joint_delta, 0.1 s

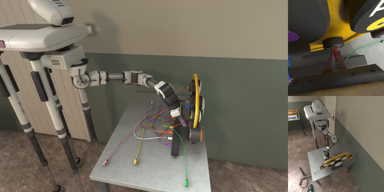R joints -38 80 80 95 -57 -83 -55, 880 -80 899, 49 0 -87, 0 -100 1, 11. Torso joints 609. Base. Camera 843 -855 1517, -20 84 -50, 98 22 -3

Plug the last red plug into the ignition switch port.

R507498500482507514510490 B500500500
